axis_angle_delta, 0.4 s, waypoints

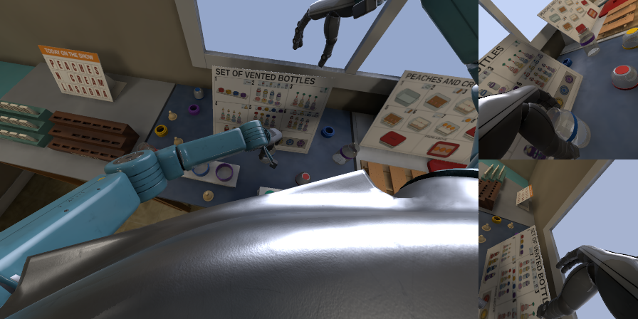R 471 -302 374, 0 0 -100, 94 34 0, 75, tips 15 2 125, 21 92 126, 4 91 125. L 361 -202 81, 0 0 -100, -55 83 0, 74, tips 15 -2 124, 21 -91 126, 4 -92 125. Base. Camera 96 -15 644, 41 -10 -91, -25 -97 0

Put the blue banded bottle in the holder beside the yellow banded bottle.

right position: 0.0 0.0 0.0; gripper: 7.5; thumb: 0.0 0.0 0.0; index: 0.0 0.0 0.0; middle: 0.0 0.0 0.0
left position: 0.0 0.0 -0.6; rotation: -0.95 -0.15 -0.26 0.1; gripper: 6.8; thumb: 0.0 -0.5 0.0; index: 0.0 0.4 0.0; middle: 0.0 0.5 0.0
